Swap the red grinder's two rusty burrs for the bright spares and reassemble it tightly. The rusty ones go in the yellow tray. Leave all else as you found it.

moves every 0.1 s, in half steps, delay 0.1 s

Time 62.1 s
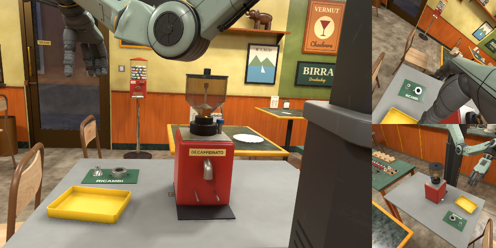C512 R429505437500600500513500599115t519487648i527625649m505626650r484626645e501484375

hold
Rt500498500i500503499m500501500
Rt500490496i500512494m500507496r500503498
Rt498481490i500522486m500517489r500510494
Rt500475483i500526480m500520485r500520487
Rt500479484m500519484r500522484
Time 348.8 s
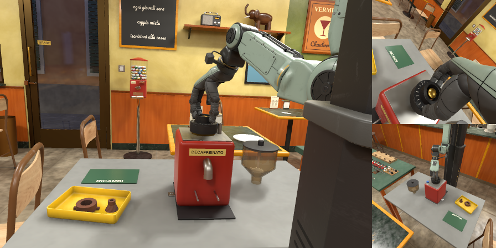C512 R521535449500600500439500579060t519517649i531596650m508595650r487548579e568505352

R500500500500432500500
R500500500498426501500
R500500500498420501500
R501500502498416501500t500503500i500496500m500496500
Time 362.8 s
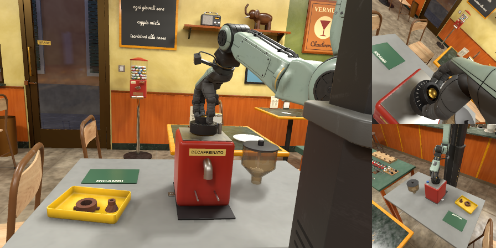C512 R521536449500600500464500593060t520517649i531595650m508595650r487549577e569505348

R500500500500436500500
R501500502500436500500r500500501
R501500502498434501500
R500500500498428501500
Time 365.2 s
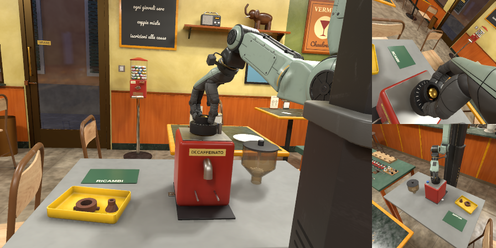C512 R521536449500600499456501590050t520522649i532591650m508590650r487551568e569505348

R500498500502564499500
R500498500500562500500
R500498500500564500500
R500498500500568500500
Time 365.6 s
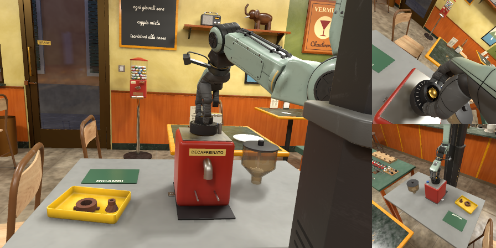C512 R521536449500600500503500600049t520522649i532591650m508590650r487551568e567505349

R500498500500570500500
R502498499500574500500
R503498501500580500500
R501498502497574499500t501516497i498492499m500492498r500501500
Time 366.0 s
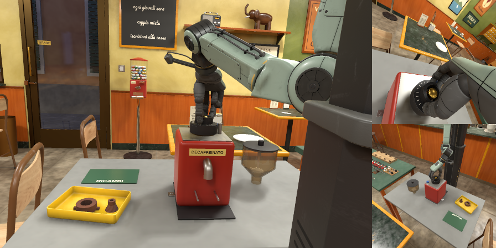C512 R521536449499600501555500583049t521522649i532590650m508590650r487551568e559503359

R500498500497542499500t500504500i500498500m500498500r500501500
Rt499500500i500501500m500501500r500499500
Rt501500500m500501500r500499500
R502500499500488500500t501500500i500501500m500501500
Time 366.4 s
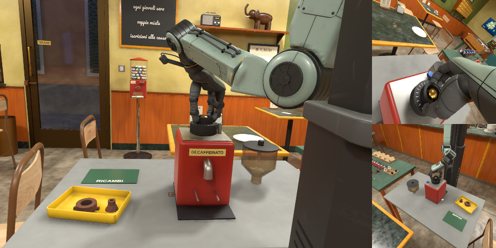C512 R521536449500600500575500566053t520519649i532591650m508591650r487551568e555502363

R500500500500454500500i500501500m500501500
R500500500500426500500t499497500i500504500m500504500
R502500499500420500500t499496500m500504500
R503500497501424502500
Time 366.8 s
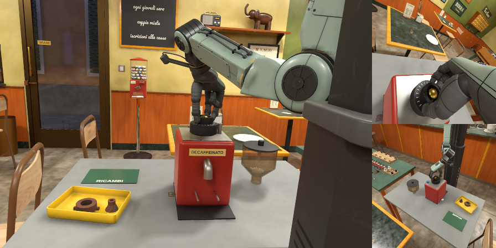C512 R521536450501600499545500589057t521518649i532594650m508594650r487551568e563504355

R501500497501428502500t499499500r500499503
R500500500501432502500i499500500r500499506
R498500501501436502500t499501500m500499500r500500508
R500500500503438501500r500499507
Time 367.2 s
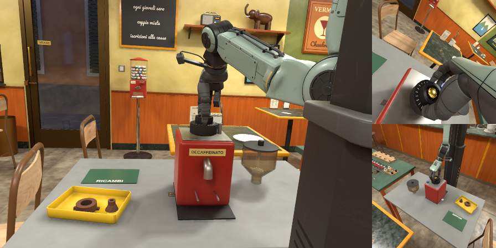C512 R521536449501600499500501600061t520516649i532596650m508596650r487550570e567505349

R502500499503438501500r500499506
R502500499501438502500
R500500500498438501500
R500500500498438501500r500500501
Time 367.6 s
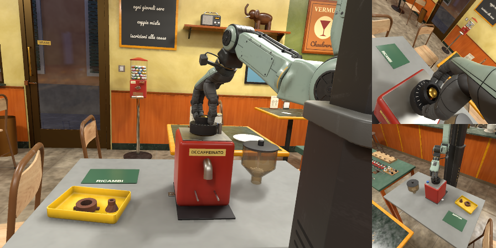C512 R521536449500600501454500589060t519516649i531596650m508595650r487549579e569505348

R499500503500436500500
R500500500500434500500
R502500499500428500500
R503500501498422501500
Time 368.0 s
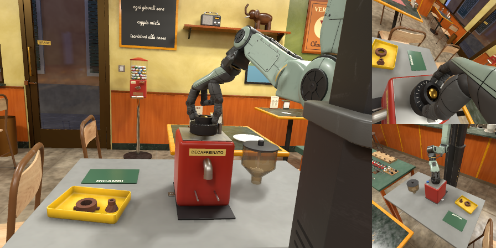C512 R521536449500600501414500550060t519516649i531596650m508595650r487549579e567504359

R501500502498416501500t500503500i500497500m500496500
R499500503499410498500t500506500i500493500m500493500
R500500500499420498500t500509500i500490500m500490500
R500500500497454499500t500511500i500489500m500500499
